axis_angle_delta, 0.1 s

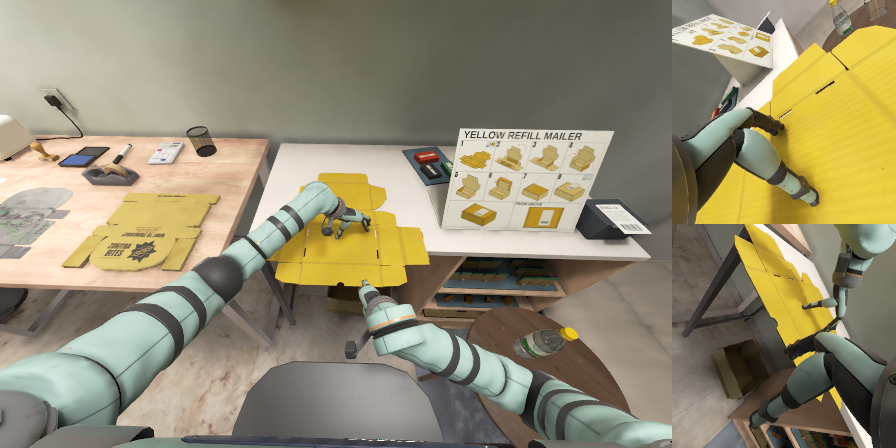R 294 -72 22, 2 -13 -99, 97 26 -1, 81, tips 13 -11 103, 18 88 105, 3 89 105. L 537 -39 12, 2 -2 -100, -33 94 -3, 81, tips 13 11 103, 18 -88 105, 3 -89 104. Base. Head 1 47. Camera 100 3 574, 64 2 -77, 2 -100 0

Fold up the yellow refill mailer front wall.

right position: 0.3 -1.5 -1.1; rotation: -0.42 -0.44 0.79 22.0; thumb: 0.0 0.0 0.0; index: 0.0 0.1 0.0; middle: 0.0 0.1 0.1
left position: 0.0 0.1 -1.1; rotation: 0.83 0.56 -0.04 1.6; thumb: 0.0 -0.1 0.0; index: 0.0 -0.1 0.0; middle: 0.2 0.0 0.1
base: 0.0 0.0 0.0
